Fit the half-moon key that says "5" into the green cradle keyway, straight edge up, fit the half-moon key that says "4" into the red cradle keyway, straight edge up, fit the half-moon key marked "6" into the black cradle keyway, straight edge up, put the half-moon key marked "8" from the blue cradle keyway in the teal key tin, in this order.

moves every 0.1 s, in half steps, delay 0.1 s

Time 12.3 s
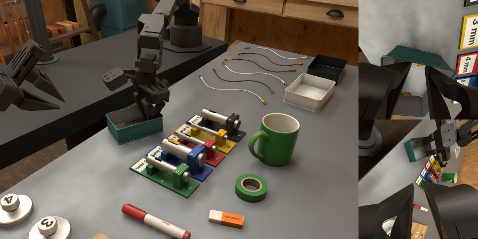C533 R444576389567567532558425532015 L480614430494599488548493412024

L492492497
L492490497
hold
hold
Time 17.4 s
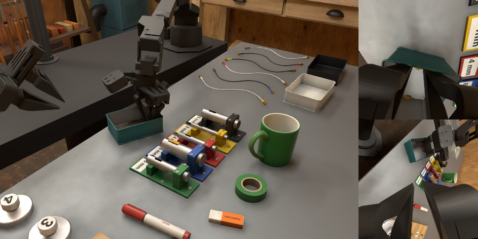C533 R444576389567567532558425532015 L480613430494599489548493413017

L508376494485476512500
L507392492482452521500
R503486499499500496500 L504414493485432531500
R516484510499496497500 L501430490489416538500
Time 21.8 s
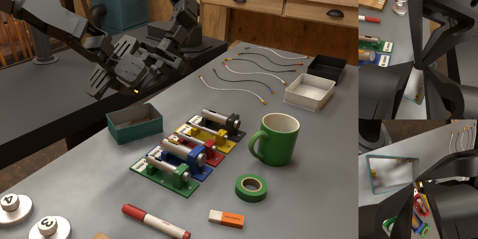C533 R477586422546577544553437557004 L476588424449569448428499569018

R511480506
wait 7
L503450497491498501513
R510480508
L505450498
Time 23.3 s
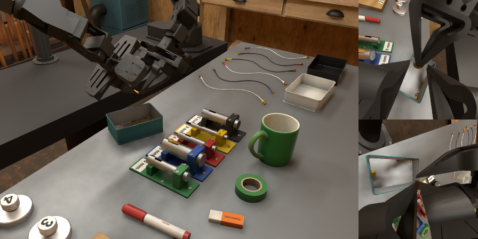C533 R477586422545578544552437558004 L477586426449569449428498570031

R525474439489496502500 L562420559502496494500
R541486406480492510500 L576428581508494488500
R552500385471488517500 L586440600515492482500
R558504370462486523500 L589452611520490477500
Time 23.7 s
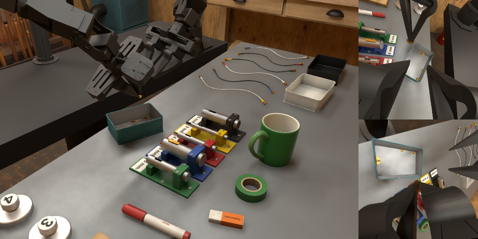C533 R481586412538584539553446566004 L486581437454575453427497568031

R554510366459486526500 L586458614521490476500
R550520380456484529500 L578464611520490477500
R543530400455484533500 L570466604518492479500
R535536423460488531500 L555470580512494483500
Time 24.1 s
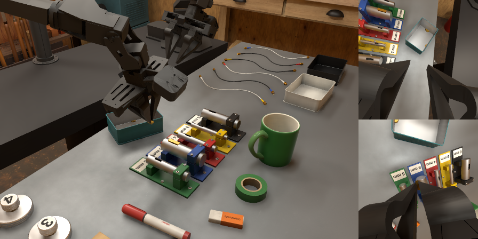C533 R488592393518596521553473580004 L499580454466587464423497564031

R526534443466492524500 L537472553
R516526465478494516500 L520474528500496494500
R509516486
R507502498496498501500
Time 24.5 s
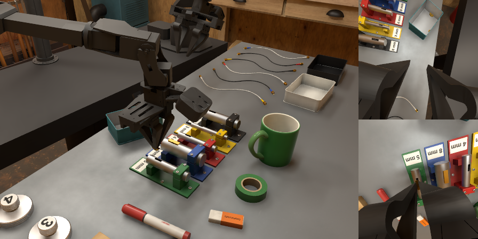C533 R489600385503600508553492585004 L503579461471590468422497563031

hold
hold
hold
R507490504
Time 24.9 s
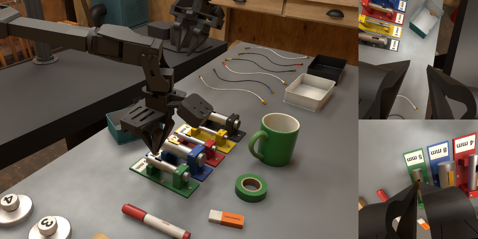C533 R489601385502600507553493585004 L503579461471590468422497563031

R504498506499500496500
R504504506
R504504506499500497500
R509498505
R513490505498500495500
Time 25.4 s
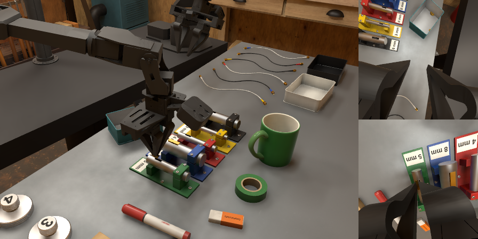C533 R489604385503600507553493585004 L503579461471590468422497563031

R518486504
hold
R518484502
R518486502499500496500
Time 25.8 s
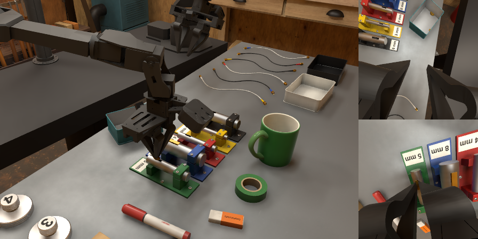C533 R490605385503600506553493585004 L503579461471590468422497563031

R518486502
R516484503
R509480503
R504474506
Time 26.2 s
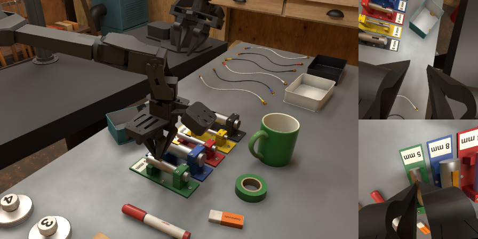C533 R491606384502600506553494585004 L503579461471590468422497563031

R502474505
hold
hold
R505470504500500494515
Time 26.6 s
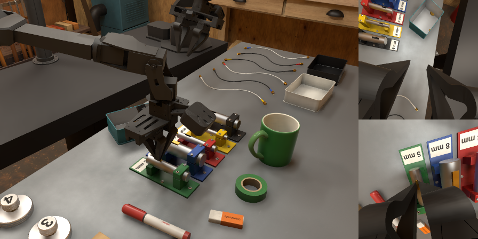C533 R491606384502600506553494585004 L503579461471590468422497563031

R507466504
R507464504
R509462503499500491500
R514446503
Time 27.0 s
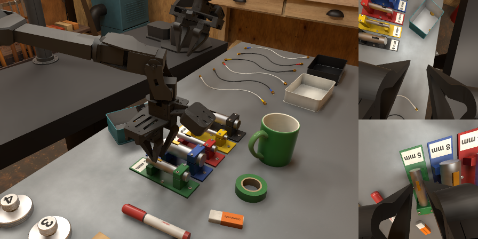C533 R490606384502600506553494585019 L503579461471590468422497563031

R516428503498500487500
R518414504
R518410504
R515418505
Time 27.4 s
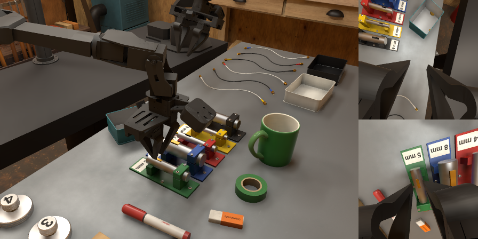C533 R491602384502600506553494585019 L503579461471590468422497563031

hold
hold
R513446505
R513448505498500489490
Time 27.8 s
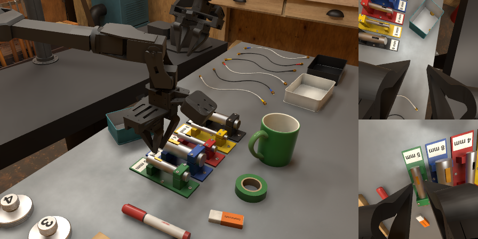C533 R491600384502600506553494585019 L503579461471590468422497563031

R510456501499500489500 L503474499
R504464499501500490490
R503470499
R501476498501502492500
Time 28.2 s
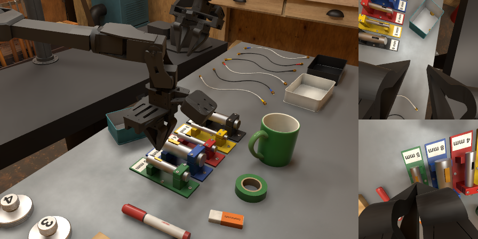C533 R491601385502600507553493585000 L503579461471590468422497563031

R502488494500502494500
R502500494501502496500
R501510492501502498500
R499516491498502499500
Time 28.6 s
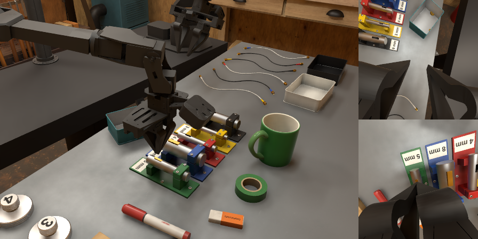C533 R490603385502600507553492584000 L503579461471590468422497563031

R503508491
R508486490499500496510
R511454491499500491500
R513428492500500487519
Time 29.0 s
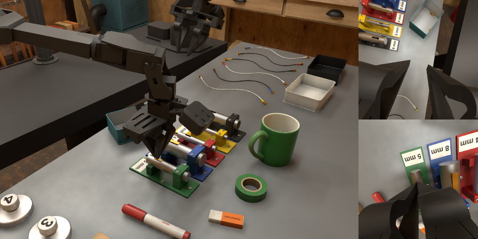C533 R490605384501600507553493584010 L503579461471590468422497563031

R516414495
R516410495
R515418494
R513432494
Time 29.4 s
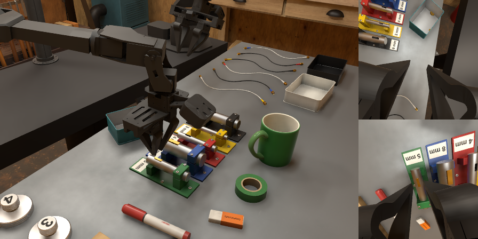C533 R490600385502600508553493585019 L503579461471590468422497563031

hold
hold
R507446515499492485500
R502444539500480483506
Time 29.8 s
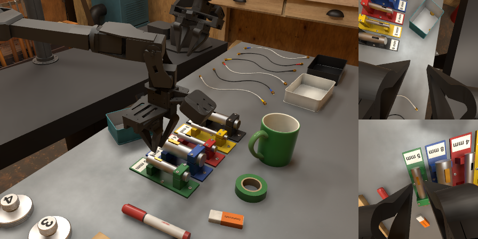C533 R491598385503600508552492585019 L503579461471590468422497563031

R491440575499464478500
R486440609500450477507
R482444633499440472500
R478450643500436470505
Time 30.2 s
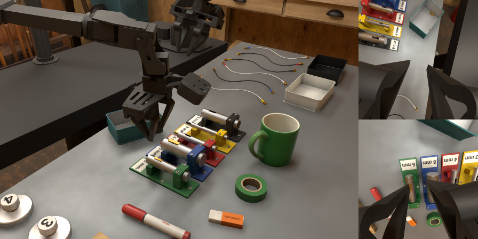C533 R488596397508599509531489594030 L503579461471590468422497563031

R475458641500436470500
R473460639498436470505
R475462635498436468500
R475462633499436466500
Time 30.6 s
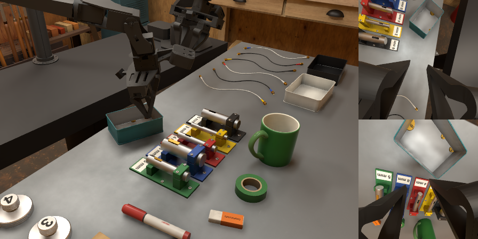C533 R483595419517598512494488599040 L503579461471590468422497563031

R476466631499438466500
R476474625498442468500
R477494609498450474500
R483512585498458480500
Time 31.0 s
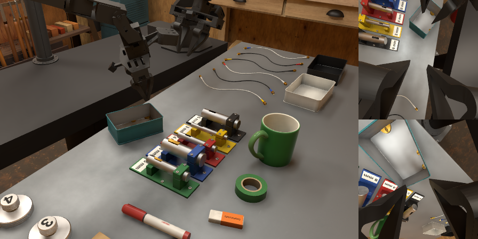C533 R479596439524595518460493591040 L503579461471590468422497563031

R492514554
R498508529501486490500
hold
hold
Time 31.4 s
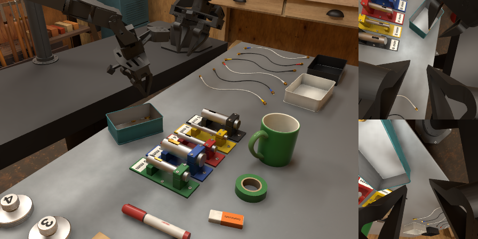C533 R478599445527594520450496586040 L503579461471590468422497563031

R502492505
hold
R503492503
R504500499
R508510496
R508522496
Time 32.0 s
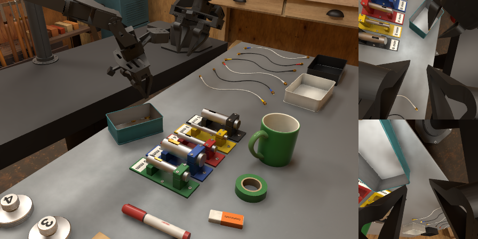C533 R478600445527594521449496586040 L503579461471590468422497563031

R508532496
R504538499
R502540505
R502534505
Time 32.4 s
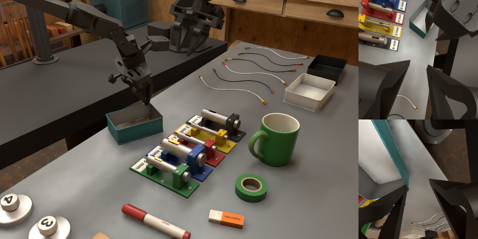C533 R478607445527594521449496586040 L503579461471590468422497563031

R502526505
R502518505
R503510503
R508498494499500497500
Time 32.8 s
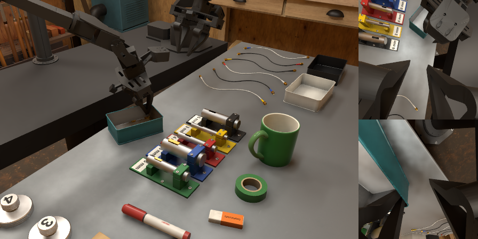C533 R478613445527594521450496586040 L503579461471590468422497563031

R514488484497500501500
R510488478494500513500
R507490473487500525500
R505490472483500532500
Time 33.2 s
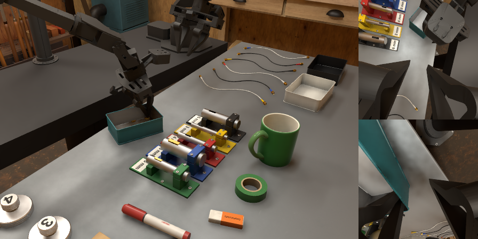C533 R478613444523596519449495586040 L503579461471590468422497563031

R503488473482500534500
R501482477487498525500
R500480477490498516500
R501474473
